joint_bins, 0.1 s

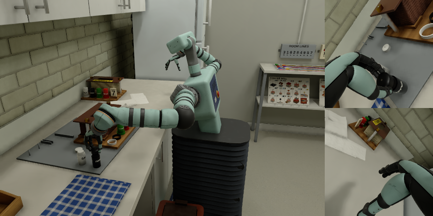R joints -30 83 87 133 137 -111 70, 326 -391 193, 0 0 -100, 100 0 0, 81, tips 13 -10 103, 18 89 104, 3 90 105. L joints 133 134 -115 87 137 -78 -16, 386 620 92, 0 0 -100, -97 23 0, 29, tips 13 -17 105, 20 -59 105, 5 -59 105. Torso joints 147. Base. Camera -150 1392 640, 28 -88 -38, -95 -30 -1

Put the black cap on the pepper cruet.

128 128 128 128 128 128 128 255 128 128 128 128 128 128 128 128 128 128 130 129 131 124 131 127 44 128 129 128 128 128 128 128 128 128 128 128 128 128
